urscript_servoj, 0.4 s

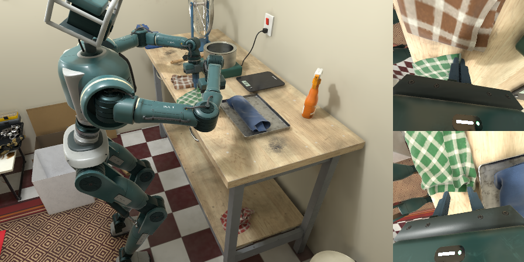R joints 80 24 -74 91 -93 90 -24, 481 -29 949, 0 23 -97, 100 -1 0, 42. L joints 82 46 -83 93 -87 83 -43, 498 192 909, 0 -20 -98, 100 0 0, 2. Torso joints 360. Base. Camera 42 -1081 1647, 27 75 -61, 94 -34 -1
servoj([1.4008, 0.4104, -1.2905, 1.5812, -1.6285, 1.5683, -0.4147]) # right
rq_move(158) # right
servoj([1.4300, 0.8022, -1.4447, 1.6237, -1.5259, 1.4536, -0.7580]) # left
rq_move(250) # left
set_torso([0.360])
set_base([0.000, 0.000, 0.0000])

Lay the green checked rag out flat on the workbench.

servoj([1.3966, 0.3880, -1.3117, 1.5979, -1.6484, 1.5704, -0.3751]) # right
rq_move(247) # left
